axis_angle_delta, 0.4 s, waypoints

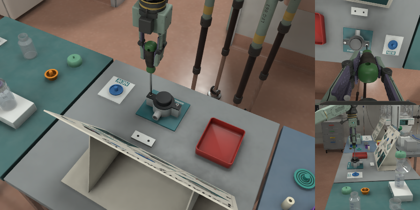R 684 113 214, 2 -1 -100, 43 -90 2, 31. Camera 1087 562 734, -44 -46 -77, -74 68 2

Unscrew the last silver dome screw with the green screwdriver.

position: 0.0 -0.1 0.5; rotation: 0.03 0.01 -1.00 9.6; gripper: 2.1
